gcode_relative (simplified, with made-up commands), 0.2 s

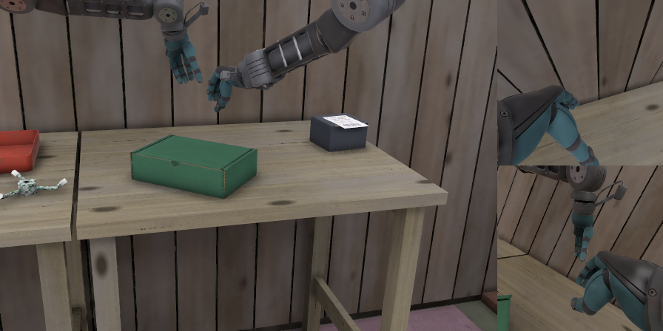R 326 -209 140, 37 34 -87, 82 32 47, 28, tips 15 26 124, 21 69 125, 4 69 125, -12 70 121. L 436 -145 180, -2 -37 -93, -93 -34 15, 96, tips 15 12 123, 21 -106 124, 4 -106 125, -12 -107 122. Base. Camera -1024 -277 458, 94 -2 -34, -1 -100 3

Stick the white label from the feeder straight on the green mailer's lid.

T1 G91 G1 X-3.0 Y-6.4 Z-1.1 A-2.6 B1.7 C-1.4 S29.6
